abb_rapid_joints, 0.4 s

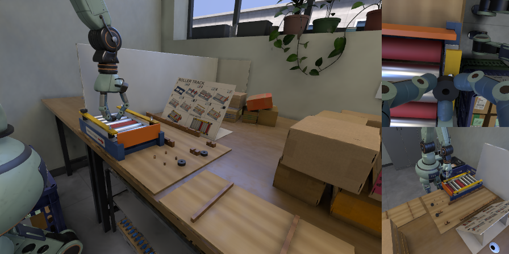R joints -7 7 139 -3 25 -145, 285 34 909, -1 -1 -100, -90 44 0, 23, tips 0 -19 146, 17 10 145, -18 10 146. Torso joints 263. Base. Camera 15 -581 1108, 71 62 -34, 67 -74 6
MoveAbsJ [-6.7,7.3,139.5,-3.3,25.3,-144.5], vmax, fine, tool0;
g_MoveTo 23.3;
Set_thumb [0.0,-19.0,145.9];
Set_index [16.6,9.6,145.4];
Set_middle [-17.9,10.4,145.5];
Set_torso [263.4];
Set_base [0.0,0.0,0.0];

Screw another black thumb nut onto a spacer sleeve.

MoveAbsJ [-13.4,7.2,141.9,-5.1,23.2,-152.0], vmax, fine, tool0;
g_MoveTo 8.7;
Set_thumb [0.0,-12.0,142.9];
Set_index [6.6,5.6,141.4];
Set_middle [-7.9,4.4,140.5];
Set_base [0.1,0.0,0.0];
